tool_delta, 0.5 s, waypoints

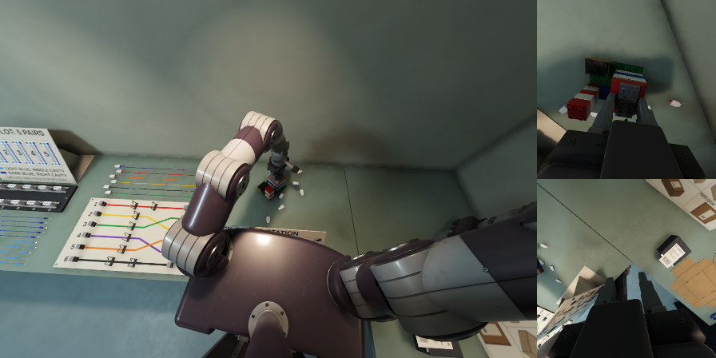R 462 525 94, 1 100 -1, 75 -1 -66, 42. L 44 824 499, 0 100 0, 74 0 68, 40. Base. Head 12 60. Camera 927, 0 87 50, 100 0 0

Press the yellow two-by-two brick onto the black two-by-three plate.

R500500500500500500500 L500499485501499500498 B500500500
